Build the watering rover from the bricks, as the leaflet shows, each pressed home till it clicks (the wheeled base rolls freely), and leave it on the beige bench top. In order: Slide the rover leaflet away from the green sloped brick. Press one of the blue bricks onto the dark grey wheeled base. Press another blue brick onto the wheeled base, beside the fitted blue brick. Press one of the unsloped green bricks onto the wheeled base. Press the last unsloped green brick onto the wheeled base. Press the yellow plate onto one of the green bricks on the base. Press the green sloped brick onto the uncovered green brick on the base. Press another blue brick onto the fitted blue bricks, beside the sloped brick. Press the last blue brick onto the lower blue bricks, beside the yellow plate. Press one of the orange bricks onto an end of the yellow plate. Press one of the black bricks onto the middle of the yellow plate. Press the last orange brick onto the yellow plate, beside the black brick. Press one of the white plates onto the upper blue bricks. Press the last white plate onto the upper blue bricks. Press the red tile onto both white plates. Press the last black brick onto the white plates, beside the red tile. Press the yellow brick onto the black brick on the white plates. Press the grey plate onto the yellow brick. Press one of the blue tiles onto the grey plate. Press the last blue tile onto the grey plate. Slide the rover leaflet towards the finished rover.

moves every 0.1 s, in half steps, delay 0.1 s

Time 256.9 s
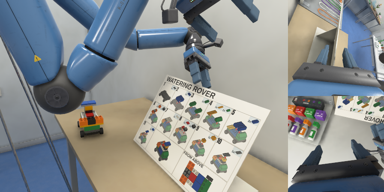C519 R549499370579558518451544575094e458531349 L549546414504563422425451456045e467505452

L501518477500500500460
L501510488500500500460
L500504496500500500460
L499500498
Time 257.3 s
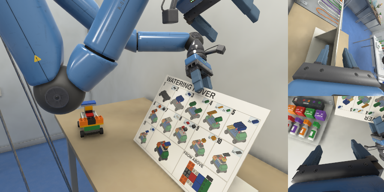C519 R549499370579558518451544575094e458531349 L550550408504563422425450456045e468505450

L499498498500500500466
hold
hold
hold
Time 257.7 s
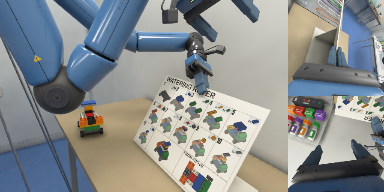C519 R549499370579558518451544575094e458531349 L550550408504563422425450456007e468505450

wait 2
L498498501
hold
L497490504
L495480507
L488482520
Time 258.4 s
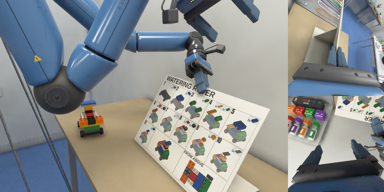C519 R549500370579558518451544575094e458531349 L549549408504563422425451456007e468505450

L477490534498498501500
L466494551
L458496567499498498500
L454498571499496498500
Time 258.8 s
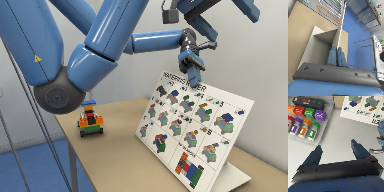C519 R549500370579558518451544575094e458531349 L544547418505563422425451455007e462510453

L453500570
L460500561498498501500
L468500548
L479502533
